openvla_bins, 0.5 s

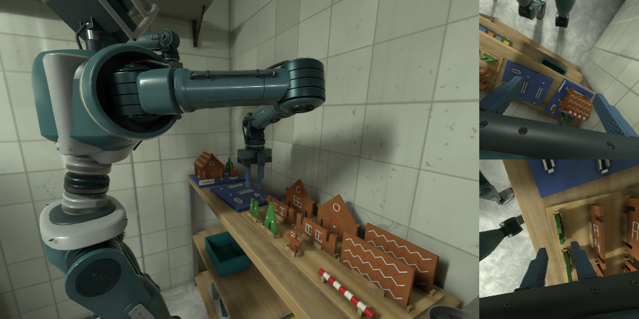R 51 81 745, 0 98 22, 90 -9 43, 36. L -267 -254 861, 0 98 22, -68 -16 72, 110. Base. Camera 385, 0 -98 -22

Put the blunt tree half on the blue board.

129 171 139 128 132 127 84 128 128 128 128 128 128 255 128 128 128
